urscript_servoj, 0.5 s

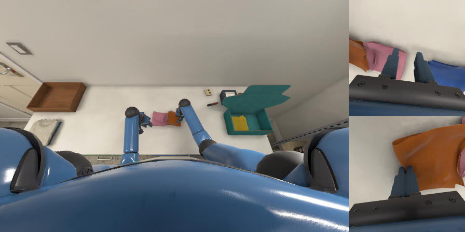R joints -19 16 71 3 -85 30, 506 -51 14, 1 7 -100, 19 98 7, 4. L joints 4 -4 105 12 -98 -2, 424 193 73, 7 -21 -98, 1 98 -21, 34. Torso joints 786. Base. Head 0 63. Camera 93 0 872, 46 0 -89, 0 -100 0
servoj([-0.3398, 0.2736, 1.2421, 0.0594, -1.4810, 0.5247]) # right
rq_move(244) # right
servoj([0.0720, -0.0712, 1.8364, 0.2143, -1.7090, -0.0382]) # left
rq_move(164) # left
set_torso([0.786])
set_base([0.000, 0.000, 0.0000])
set_head([-0.0001, 1.0979])

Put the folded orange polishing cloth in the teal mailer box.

servoj([-0.3434, 0.2708, 1.2687, 0.0510, -1.5068, 0.5299]) # right
rq_move(240) # right
set_base([0.000, 0.000, -0.0002])
